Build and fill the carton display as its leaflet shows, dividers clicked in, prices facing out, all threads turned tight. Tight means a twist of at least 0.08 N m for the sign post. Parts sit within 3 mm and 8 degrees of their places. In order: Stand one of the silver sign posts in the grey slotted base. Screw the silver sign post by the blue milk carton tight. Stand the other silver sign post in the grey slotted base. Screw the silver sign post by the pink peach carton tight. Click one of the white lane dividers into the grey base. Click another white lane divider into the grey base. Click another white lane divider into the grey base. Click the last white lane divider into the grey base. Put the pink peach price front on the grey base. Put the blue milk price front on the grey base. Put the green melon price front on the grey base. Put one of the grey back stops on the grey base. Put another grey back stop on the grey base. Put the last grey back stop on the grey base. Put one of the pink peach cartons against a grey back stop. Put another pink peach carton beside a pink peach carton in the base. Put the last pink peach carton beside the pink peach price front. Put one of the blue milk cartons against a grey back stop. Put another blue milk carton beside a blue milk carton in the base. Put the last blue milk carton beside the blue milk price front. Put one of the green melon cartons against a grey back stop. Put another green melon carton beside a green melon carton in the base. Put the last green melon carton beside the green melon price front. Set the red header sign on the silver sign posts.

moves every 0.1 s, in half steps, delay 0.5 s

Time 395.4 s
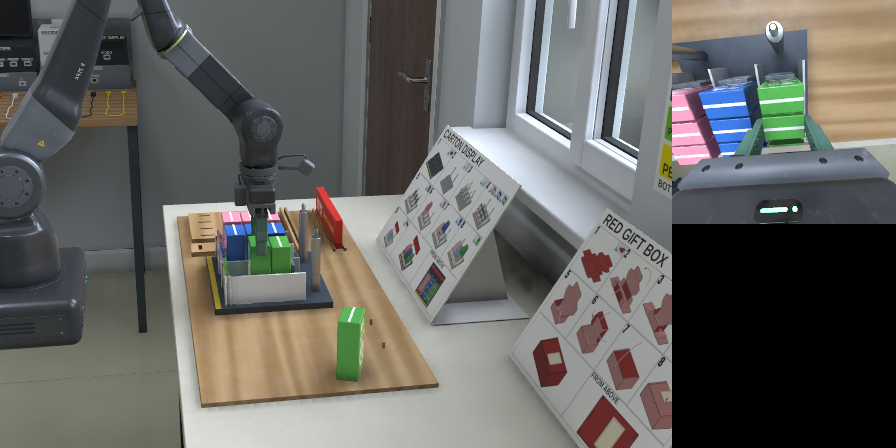C521 R469666650500600500520500402055e414533648

hold
hold
hold
R500500500500500500510
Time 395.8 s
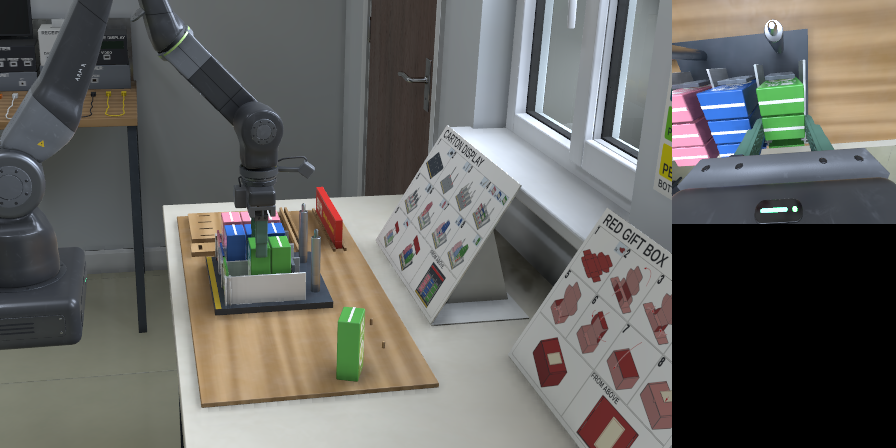C521 R469666650500600500520500402055e415533648

R500500500500500500508
hold
R497498499
R497496499
R497478499
